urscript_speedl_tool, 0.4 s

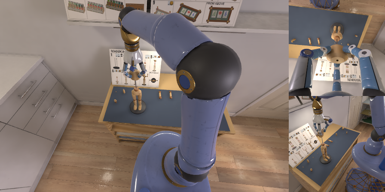R -50 419 433, 0 100 1, -88 -1 48, 38, tips 0 -26 146, 22 13 146, -26 15 147. Base. Camera 790, 0 82 57, 100 0 0

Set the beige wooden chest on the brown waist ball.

speedl(in_tool([0.000, 0.000, 0.029, 0.00, 0.00, 0.00]), a=5)
rq_move(213)
set_thumb([0.000, 0.000, 0.000])
set_index([0.000, 0.000, 0.000])
set_middle([0.000, 0.000, 0.000])
set_base([0.000, 0.000, 0.000])
